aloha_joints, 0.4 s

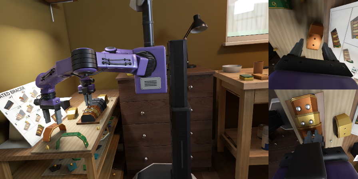R joints 101 9 73 90 -53 -89 9, 453 47 102, 0 0 -100, 100 9 0, 13. L joints 108 49 58 89 77 86 87, 553 292 92, 0 0 -100, 98 -22 0, 64. Torso joints 691. Base. Camera -12 1118 444, 15 -96 -24, -99 -13 -8
[1.886, 0.861, 1.011, 1.557, 1.349, 1.502, 1.521, 0.69, 1.760, 0.158, 1.273, 1.574, -0.920, -1.558, 0.162, 0.14, 0.691, 0.000, 0.000, 0.000]

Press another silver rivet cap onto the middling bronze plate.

[1.883, 0.857, 1.011, 1.550, 1.351, 1.502, 1.518, 0.69, 1.735, 0.150, 1.256, 1.563, -0.950, -1.532, 0.151, 0.03, 0.691, 0.000, 0.000, 0.000]
